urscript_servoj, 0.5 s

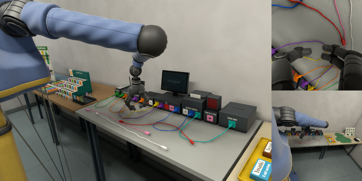R joints 48 70 -70 116 -72 -18 -12, 554 -436 72, 4 9 -100, -78 63 3, 27, tips 0 -26 158, 15 24 160, -15 24 160. Torso joints 883. Base. Camera -368 -1119 570, 77 56 -31, 57 -82 -9
servoj([0.8325, 1.2302, -1.2224, 2.0238, -1.2559, -0.3223, -0.2131])
rq_move(209)
set_thumb([0.000, -0.026, 0.158])
set_index([0.015, 0.024, 0.160])
set_middle([-0.015, 0.024, 0.160])
set_torso([0.883])
set_base([0.000, 0.000, 0.0000])

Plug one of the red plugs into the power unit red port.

servoj([0.7920, 1.2326, -1.2933, 2.1700, -1.2117, -0.3915, -0.6526])
rq_move(210)
set_thumb([0.000, -0.025, 0.158])
set_index([0.015, 0.025, 0.160])
set_base([0.000, 0.000, 0.0004])
